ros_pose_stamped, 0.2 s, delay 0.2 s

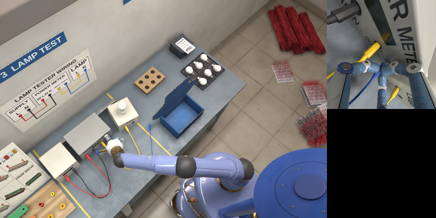R 577 448 42, 70 -7 -71, 45 -73 51, 6, tips 0 -13 134, 5 3 130, -11 8 134. Base. Camera 68 539 1437, 33 -29 -90, -54 -84 7
pose: {position: {x: 0.5774, y: 0.4477, z: 0.0419}, orientation: {x: 0.865, y: 0.324, z: 0.343, w: 0.168}}
gripper: {position: 0.0060}
thumb: {thumb_x: 0.0000, thumb_y: -0.0128, thumb_z: 0.1342}
index: {index_x: 0.0054, index_y: 0.0034, index_z: 0.1299}
middle: {middle_x: -0.0109, middle_y: 0.0083, middle_z: 0.1341}
base: {forward: 0.0000, left: 0.0000, turn_left: 0.000}

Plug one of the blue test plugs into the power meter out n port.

pose: {position: {x: 0.5823, y: 0.4487, z: 0.0446}, orientation: {x: 0.857, y: 0.319, z: 0.366, w: 0.173}}
gripper: {position: 0.0000}
thumb: {thumb_x: 0.0000, thumb_y: -0.0076, thumb_z: 0.1311}
index: {index_x: 0.0058, index_y: 0.0027, index_z: 0.1302}
middle: {middle_x: -0.0059, middle_y: 0.0030, middle_z: 0.1299}
base: {forward: 0.0002, left: 0.0001, turn_left: -0.001}
